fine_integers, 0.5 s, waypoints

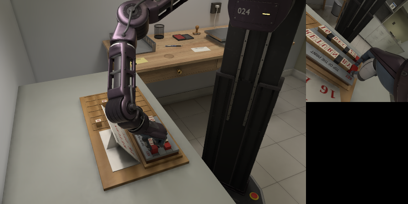R 427 -149 69, -1 0 -100, -81 58 0, 7, tips 13 25 104, 13 52 105, 5 38 53, -8 35 47, -18 35 43. Base. Camera 874 130 591, -70 -44 -56, -54 84 0
42702,-14893,6862,14327,-27904,-34,725,1263,2500,10404,1301,5200,10526,536,3769,5311,-813,3519,4727,-1831,3478,4305,0,0,0

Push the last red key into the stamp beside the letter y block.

42624,-14838,6143,14357,-27947,18,0,1714,5203,9252,1852,2499,9175,533,3771,5303,-913,3619,4727,-1781,3402,4363,-9,-6,0
